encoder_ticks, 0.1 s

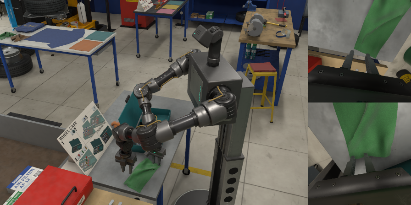R joints 66 -6 -119 85 -62 -22 -51, 359 8 855, 0 0 -100, 79 -61 0, 26. L joints 76 12 -107 72 -67 -7 33, 547 127 940, 0 0 -100, -88 47 0, 34. Torso joints 932. Base. Camera 557 1325 2168, -12 -83 -54, -99 15 -2
2794,1985,695,3015,1348,1796,1464,26,2917,2180,827,2867,1284,1970,2426,34,932,0,0,2048

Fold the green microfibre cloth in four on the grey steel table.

2792,1982,695,3017,1345,1793,1469,30,2917,2180,827,2867,1284,1970,2425,34,932,0,0,2048
